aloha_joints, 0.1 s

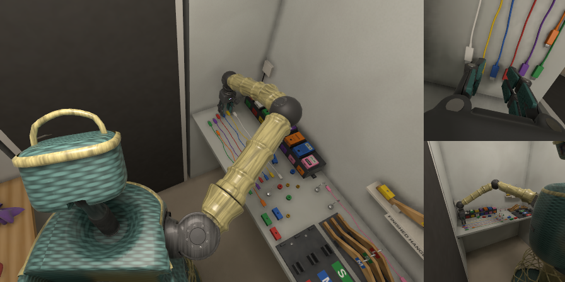R joints 110 39 43 77 -65 -62 -1, 877 -378 56, 0 0 -100, -44 90 0, 46. Torso joints 668. Base. Camera -158 -211 1180, 58 -6 -81, -2 -100 6
[1.924, 0.688, 0.755, 1.351, -1.130, -1.091, -0.015, 0.41, 0.668, 0.000, 0.000, 0.000]

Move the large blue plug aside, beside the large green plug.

[1.921, 0.682, 0.745, 1.358, -1.139, -1.082, -0.003, 0.19, 0.668, 0.000, 0.000, 0.000]
